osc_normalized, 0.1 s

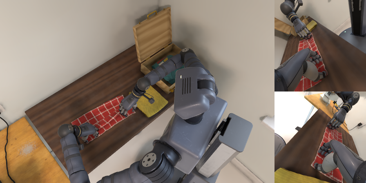R 396 -89 15, 0 -1 -100, 37 93 -1, 38, tips 15 20 124, 21 73 125, 4 73 125, -13 74 122, -28 76 109. L 484 168 16, 0 1 -100, 33 94 1, 38, tips 15 -20 125, 21 -73 126, 4 -73 125, -12 -74 122, -27 -76 109. Base. Camera 14 508 1266, 28 -49 -82, -84 -54 4

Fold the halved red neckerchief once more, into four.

[0.000, 0.001, -0.013, 0.000, 0.000, 0.000, 0.21, 0.000, 0.000, 0.000, 0.000, 0.000, 0.000, 0.000, 0.000, 0.000, 0.000, 0.000, 0.000, 0.000, 0.000, 0.000, 0.000, 0.001, -0.007, 0.000, 0.000, 0.000, 0.21, 0.000, 0.000, 0.000, 0.000, 0.000, 0.000, 0.000, 0.000, 0.000, 0.000, 0.000, 0.000, 0.000, 0.000, 0.000, 0.000, 0.000, 0.000]
